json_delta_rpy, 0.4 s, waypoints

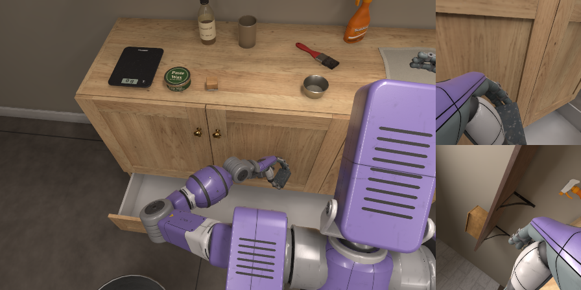R 482 -157 1052, -19 98 9, 98 18 12, 96, tips 15 -12 123, 21 106 124, 4 106 125, -13 107 122. L 465 109 549, -17 -61 -77, -96 27 -1, 66, tips 15 -9 124, 23 -88 125, 6 -91 125, -10 -43 55. Camera -69 199 1547, 54 14 -83, 15 -99 -6

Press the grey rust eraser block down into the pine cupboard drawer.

{"right": {"position": {"x": 0.0, "y": 0.1, "z": 0.1}, "rotation": {"roll": 0.1, "pitch": 0.0, "yaw": 0.0}}, "left": {"position": {"x": 1.2, "y": -40.3, "z": -84.2}, "rotation": {"roll": -2.1, "pitch": 0.9, "yaw": -2.0}, "grip": 0.53, "thumb": {"thumb_x": 1.3, "thumb_y": -22.4, "thumb_z": -2.1}, "index": {"index_x": -0.6, "index_y": 10.8, "index_z": 0.4}, "middle": {"middle_x": 0.0, "middle_y": 9.7, "middle_z": -0.9}, "ring": {"ring_x": 0.0, "ring_y": 0.8, "ring_z": 0.6}}}
